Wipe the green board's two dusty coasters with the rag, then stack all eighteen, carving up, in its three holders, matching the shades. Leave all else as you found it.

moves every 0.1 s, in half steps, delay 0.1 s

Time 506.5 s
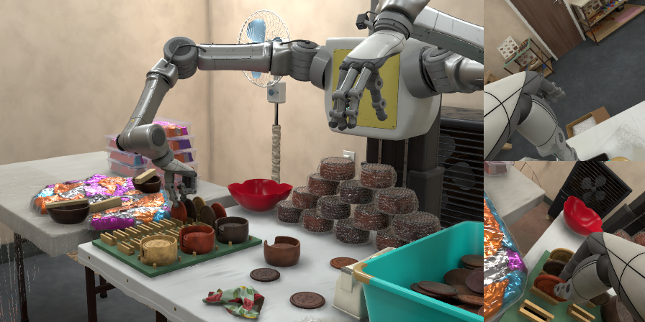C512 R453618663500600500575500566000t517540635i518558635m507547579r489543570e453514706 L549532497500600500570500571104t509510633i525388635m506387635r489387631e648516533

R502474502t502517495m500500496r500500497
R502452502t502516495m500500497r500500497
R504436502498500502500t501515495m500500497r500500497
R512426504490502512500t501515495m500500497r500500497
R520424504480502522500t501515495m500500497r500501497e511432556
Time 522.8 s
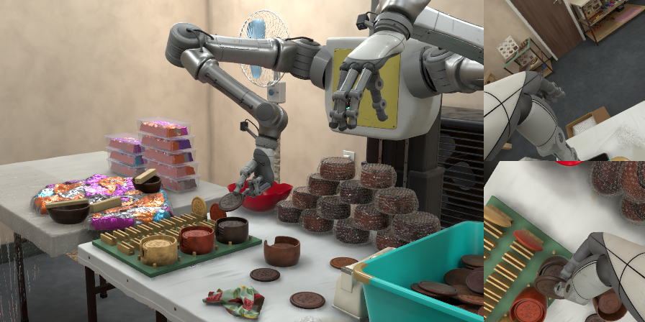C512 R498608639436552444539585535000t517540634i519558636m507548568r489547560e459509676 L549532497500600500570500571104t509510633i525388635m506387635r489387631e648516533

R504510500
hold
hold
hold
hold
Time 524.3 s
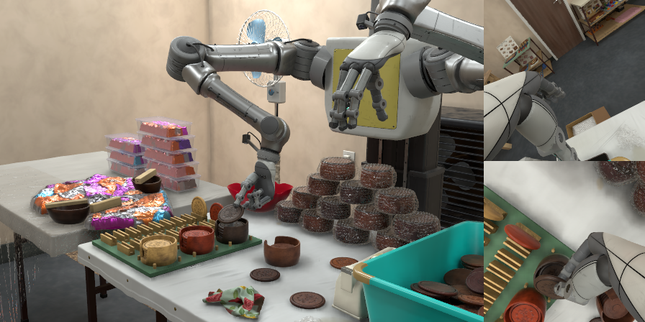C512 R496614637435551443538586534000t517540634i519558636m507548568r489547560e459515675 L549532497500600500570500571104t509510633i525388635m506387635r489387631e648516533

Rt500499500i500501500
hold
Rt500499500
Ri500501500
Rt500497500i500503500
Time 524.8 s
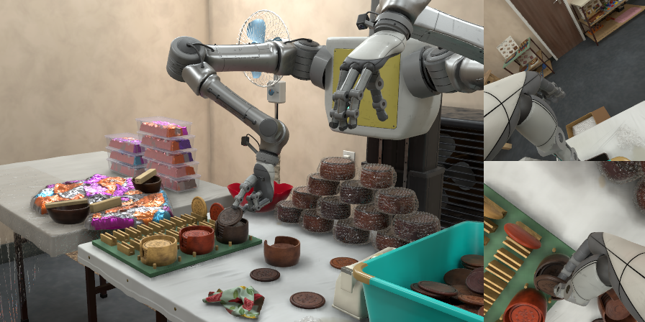C512 R496615637435551443538586534000t516538635i519560636m507548568r489547560e459514675 L549532497500600500570500571104t509510633i525388635m506387635r489387631e648516533

Rt499494499i499507499m500499503r500499503
Rt499496499m500499505r500497506
Rt500499500m500497506r500497507
Ri499501500m500499507r500498507
Rm500501505
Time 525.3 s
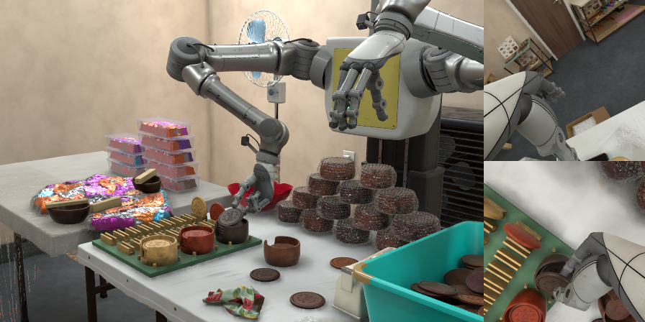C512 R496615637435551443538586534006t516534634i517567635m507546574r489544568e459514675 L549532497500600500570500571104t509510633i525388635m506387635r489387631e648516533

Rm500501504r500500503
hold
Rm500500502r500500501
Rm500500502
hold
R502498502
hold
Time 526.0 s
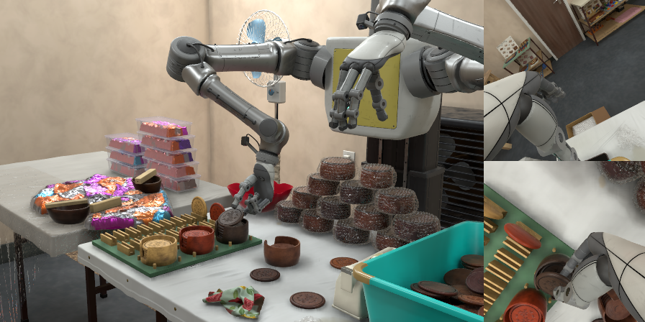C512 R496615637435551443538586534006t516535634i517567635m507547580r489543571e459514675 L549532497500600500570500571104t509510633i525388635m506387635r489387631e648516533

hold
hold
R514488516506500494500
R525478528514500486500
R515464534520500478500
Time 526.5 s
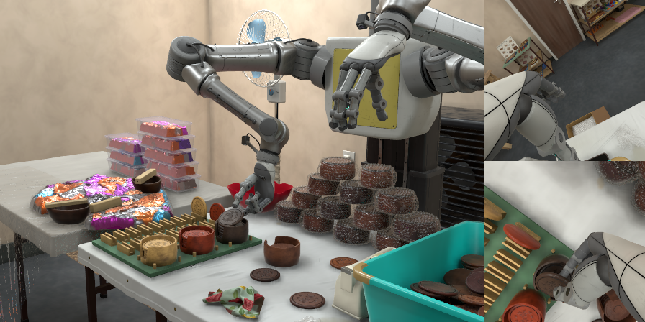C512 R498613638437555445541584536006t516535634i517567635m507547580r489543571e459512676 L549532497500600500570500571104t509510633i525388635m506387635r489387631e648516533

R495456534524502474500e489422558
R481464532523502472500e491424566
R474480526523500472500e489450570
R470490523525500472500e491474562
R468496521525500470500e491492558
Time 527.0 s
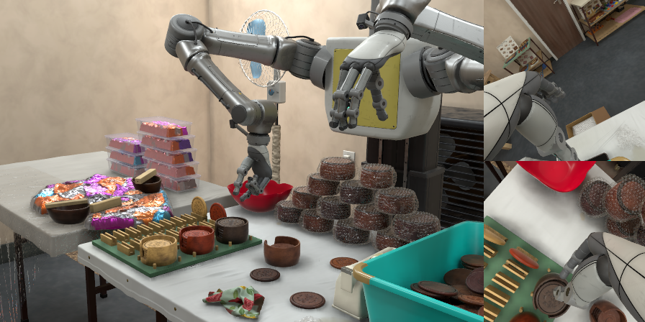C512 R496607647453578460558562552006t516535634i517567635m507547580r489543571e456497692 L549532497500600500570500571104t509510633i525388635m506387635r489387631e648516533

R468498519523502470500
R466498521523502472500
R466500523523500472500
R468500523523500472500
R468502521523500472500
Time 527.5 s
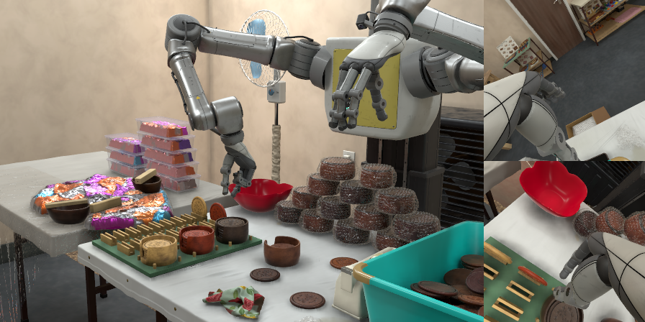C512 R489607653477595480572531563006t516535634i517567635m507547580r489543571e454500704 L549532497500600500570500571104t509510633i525388635m506387635r489387631e648516533

R468504521524500474500
R472514519522500474500
R476522516518500478500
R486518512512500488500
R496506506
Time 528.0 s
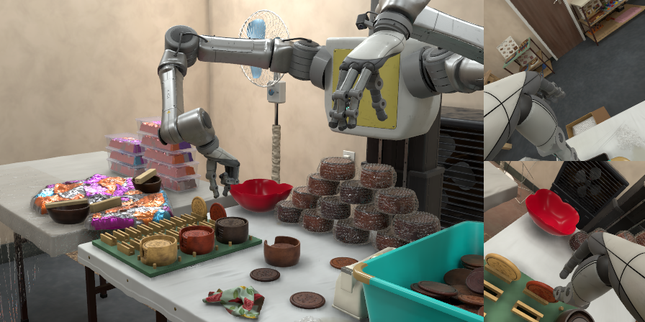C512 R482610658500600499575501566006t516535634i517567635m507547580r489543571e453508704 L549532497500600500570500571104t509510633i525388635m506387635r489387631e648516533

hold
hold
R500516500t501503500i500498500
R498532500t501505500i500496500
R498536502500502500500
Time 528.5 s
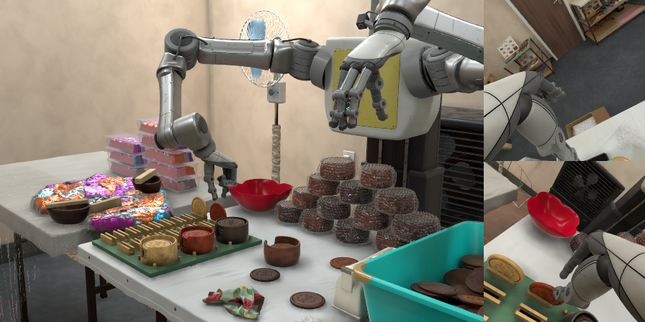C512 R482613659500600500575500566004t516536634i517566635m507547580r489543571e453511702 L549532497500600500570500572104t509510633i525388635m506387635r489387631e648516533

R498528502t501504500i500496500e500516488
R502514502t501504500i501496500
Rt500499500i501496500
Ri501496500
R500498502i500495500
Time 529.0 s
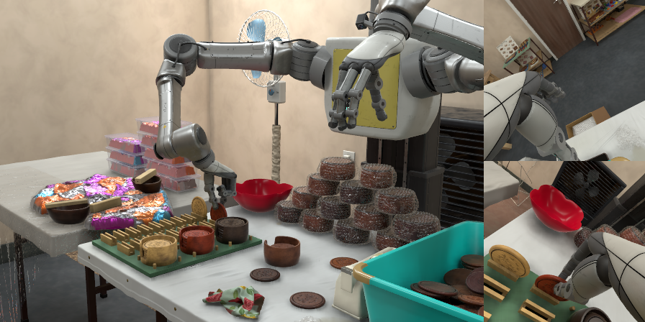C512 R482618659500600500576500565000t516538635i518560636m507547580r489543571e453513701 L549532497500600500570500571104t509510633i525388635m506387635r489387631e648516533

Rt501503499i500499499
Rt501510498i500495498m500500499r500500499
Rt502515496i502491496m500500497r500500497
R500498500t501516495i502487495m500500496
Rt501514495i502486494r500500497
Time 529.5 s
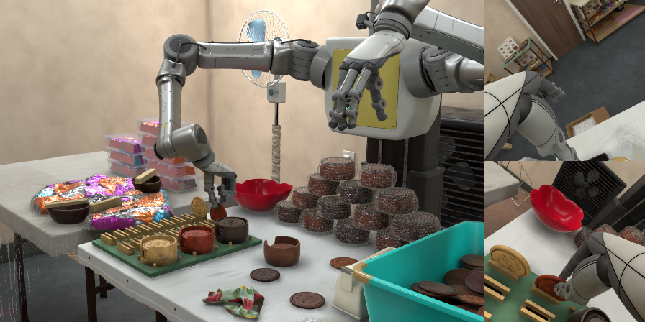C512 R482618658500600500576500565000t517541634i518559635m507547578r489544569e453513701 L549532497500600500570500571104t509510633i525388635m506387635r489387631e648516533

Rt501514495i502485494m500500497r500500497
Rt501514495m500500497r500500497
Rt501514495m500500497r500500497
R502492502t501514495m500500497r500501497
R502482502t501514495m500500497r500501497
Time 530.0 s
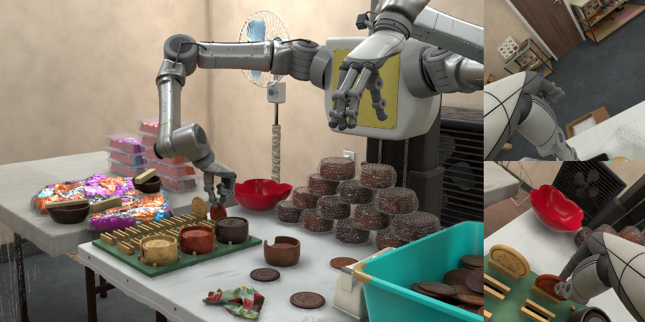C512 R482618658500600500576500565000t517541634i518559635m507547573r489544564e453512701 L549532497500600500570500571104t509510633i525388635m506387635r489387631e648516533

R502466502t501514495m500500497r500501497
R502448502t501514495m500500497r500501498
R506432504494500506500t501514496m500501497
R512422508484500518500t501514495r499502499
R514432502478500524500t501514495m500501499
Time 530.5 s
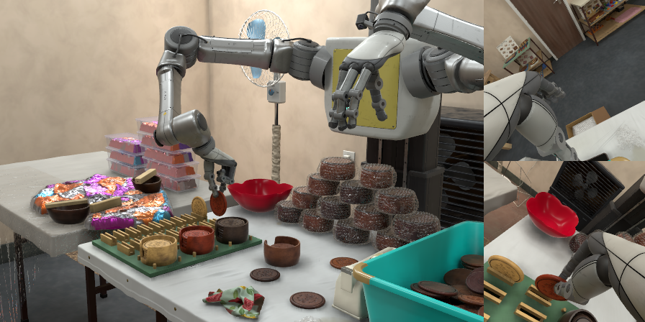C512 R482605658496600496576506565000t517541634i518559635m507548569r489545561e454501708 L549532497500600500570500571104t509510633i525388635m506387635r489387631e648516533

R512450488476500526500t500514495
R505474470476500526500t500514495e508464496
R497494456476500526500t500514495e507472472
R495506448477500528500t500514495e505486460
R495508446477500528500t500514495e503492456
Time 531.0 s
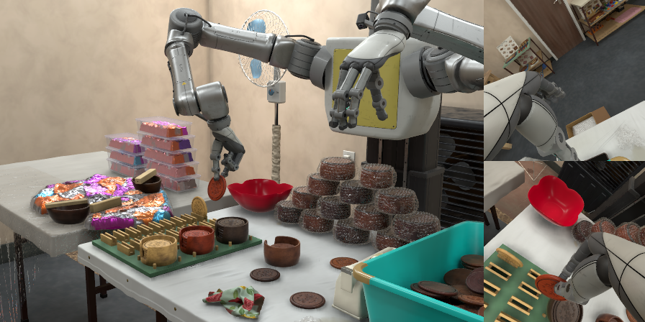C512 R482597650471592475570539560000t517541634i518559635m507548568r488547560e456492707 L549532497500600500570500572104t509510633i525388635m506387635r489387631e647516533

R495510446476500526500t500514495
R493512444474500526500t500514495
R491516444475500528500t500514495
R491516444477500528500t500514495
R491520442477498528500t500514495
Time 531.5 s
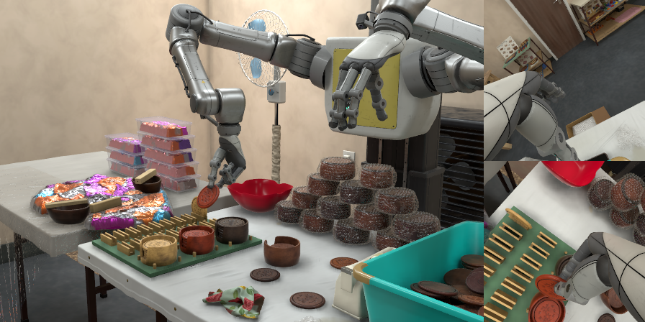C512 R479600634449574456556567548000t517541634i518559635m507548568r488547560e458491692 L549532497500600500570500571104t509510633i525388635m506387635r489387631e648516533

R489522442475498528500t500514495
R491530448478500524500t500514495e509532438
R493544462482500518500t500514495e507546446
R496542478488500512500t500514495e505544460
R498520494t500514495e504524480
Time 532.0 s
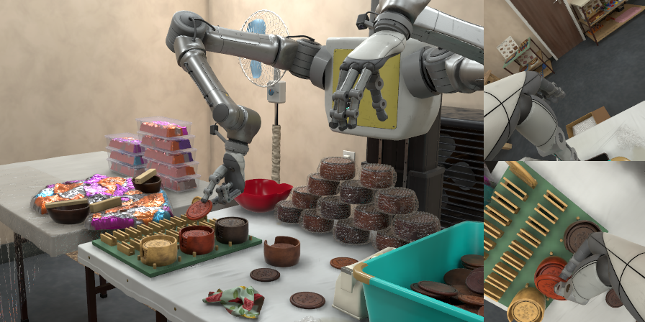C512 R476608619436552444540585534000t517541634i518559635m507548568r488547560e460500678 L549532497500600500570500571104t509510633i525388635m506387635r489387631e648516533

Rt500514495e500510498
Rt499514495
R500500504t499514495
R498508500500500502500t499514495
R496520498t499514495
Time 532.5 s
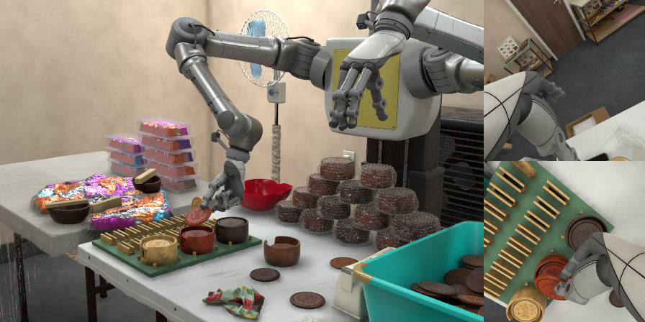C512 R476609619435551444538586533000t517541634i518559635m507548568r488547560e460501677 L549532497500600500570500572104t509510633i525388635m506387635r489387631e648516533

R494526496t499514495
R490522494t499514495
R492514496t499507498i501492498
Rt500501500i500499500
Rt500499500i500501500
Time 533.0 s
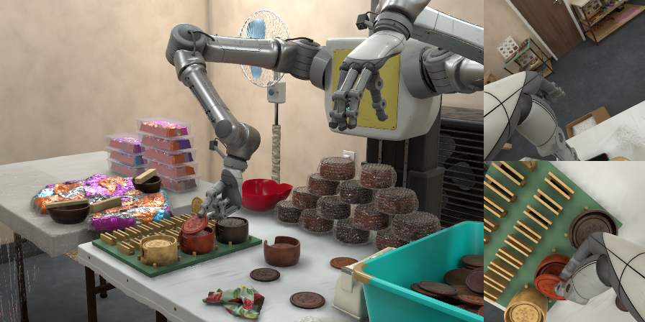C512 R474615617434550444538586533000t517540634i517559636m507548568r488547560e459506676 L549532497500600500570500571104t509510633i525388635m506387635r489387631e648516533

hold
Rt500500499i500501499
Rt500499500
Rt499495500i499505500m500500501
Ri499506500m500501504r500498505
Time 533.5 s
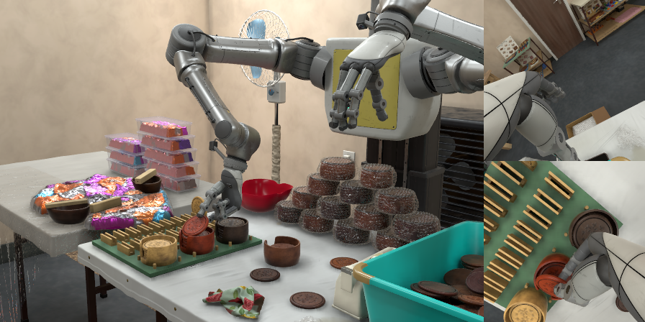C512 R474615617434550444538586533000t516538634i517561635m507548568r488547560e459506676 L549532497500600500570500571104t509510633i525388635m506387635r489387631e648516533

Rm500500505r500499505
Rt500499500i500502500m499498508r501499506
Rm499498506r501499505
Rm500501504r500499505
Rm500500502r500499504
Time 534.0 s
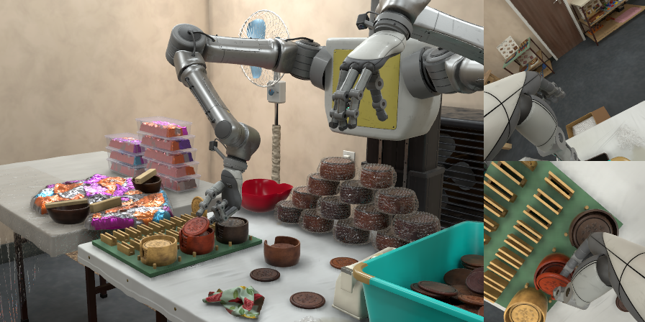C512 R474615617434550444538586533007t516534634i517567635m507547577r489545568e459506676 L549532497500600500570500571104t509510633i525388635m506387635r489387631e648516533

Rm500500502r500499502
hold
Rm500500502
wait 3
R516488516506500492500e502482500
R527476532514500484500
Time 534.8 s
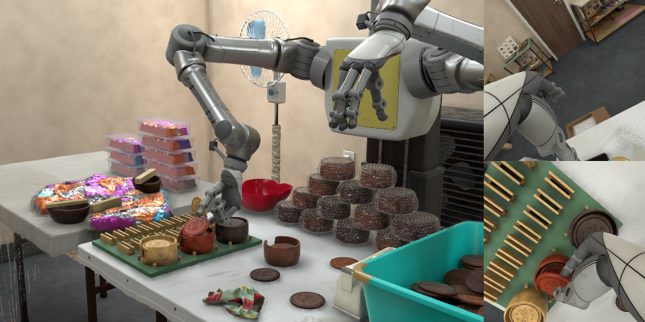C512 R474615618435551444538586534007t516534634i517567635m507547580r489544571e460504676 L549532497500600500570500571104t509510633i525388635m506387635r489387631e648516533

R521462544520500478500
R507454552524500474500
R493464562525500472500
R483482572525500470500
R479492578525500470500
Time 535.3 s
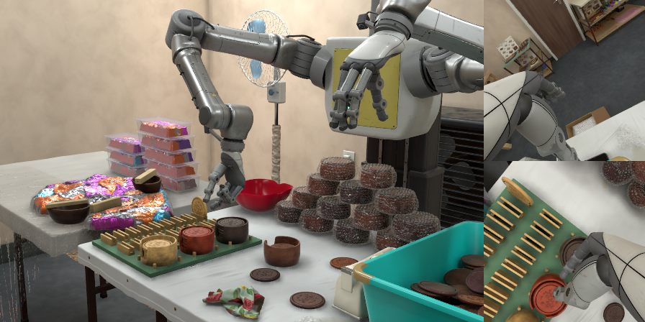C512 R477607631449574457555567549007t516534634i517567635m507547580r489543571e457495692 L549532497500600500570500571104t509510633i525388635m506387635r489387631e648516533

R476496580525502470500
R478500582525502470500
R478500582525500470500
R478500582525500472500
R476500580525500472500
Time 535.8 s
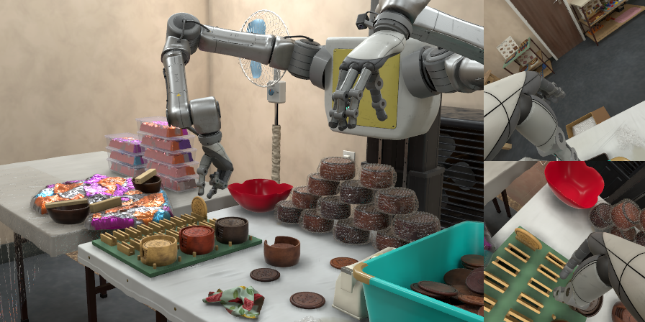C512 R472607653472593476570536561007t516534634i517567635m507547580r489543571e454498712 L549532497500600500570500571104t509510633i525388635m506387635r489387631e648516533

R476500580525500472500e499514534
R478504580525500472500e498516524
R481514568522502476500e498520512
R487524554518500482500e496526500
R493516530512500490500
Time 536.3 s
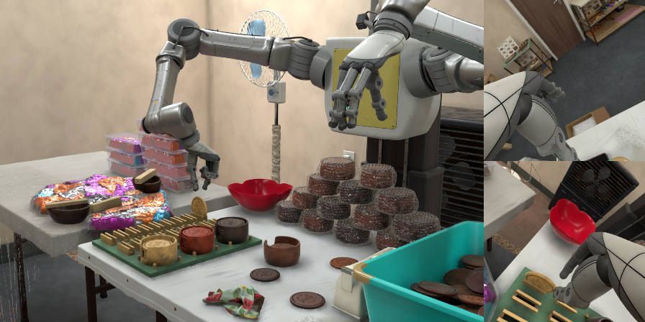C512 R467609673497600497576505565007t516534634i517567635m507547580r489543571e454503719 L549532497500600500570500571104t509510633i525388635m506387635r489387631e648516533

R498506512
hold
hold
hold
hold
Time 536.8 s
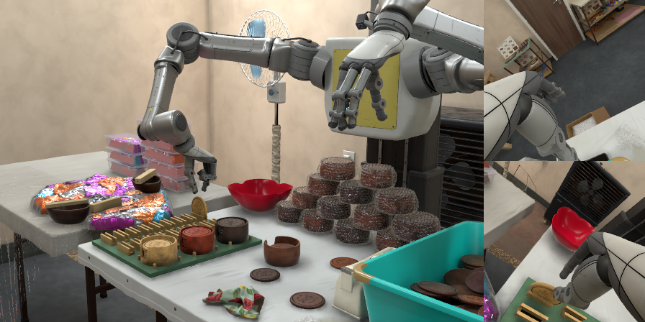C512 R467611676500600500576500565007t516534634i517567635m507547580r489543571e454504718 L549532497500600500570500571104t509510633i525388635m506387635r489387631e648516533

hold
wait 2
R502516500t501504500i500498500
R502532500t501505500i500496500
R500534502t501505500
R500526502498498500500t501505500i500496500
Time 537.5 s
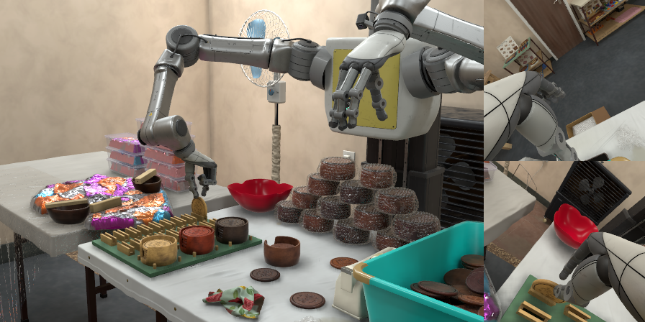C512 R467616676500600501576500565001t517539634i517564635m507547580r489543571e453507716 L549532497500600500570500571104t509510633i525388635m506387635r489387631e648516533

R502514502t501505500i501496500
Rt500501500i500496500
Rt500499499i501495500
Rt501507498i501496499m500500499
Rt501513496i501492497m500500497r500500497
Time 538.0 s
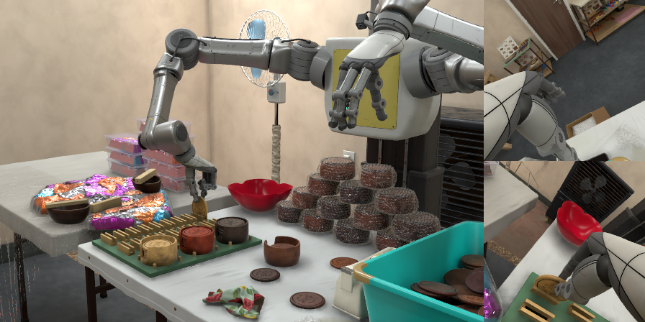C512 R467618676500600500575500566000t517539635i518560636m507547580r489543571e453508716 L549532497500600500570500571104t509510633i525388635m506387635r489387631e648516533

R500488500t502518494i502488494m500500496
R502474500t502516495r500500497
R502454502t501515495i502487495m500500497r500500497
R504438504500500502500t501514495i502486495m500500497r500500497
R510426506490500510500t501514495m500500497r500500497
